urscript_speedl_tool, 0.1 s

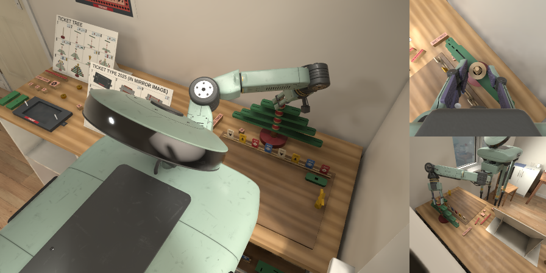R 306 770 911, -20 84 50, 94 2 35, 42. Base. Camera 986, 0 73 69, 100 0 0

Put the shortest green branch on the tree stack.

speedl(in_tool([0.000, 0.000, 0.000, 0.00, 0.00, 0.00]), a=5)
rq_move(145)
set_base([0.000, 0.000, 0.00])
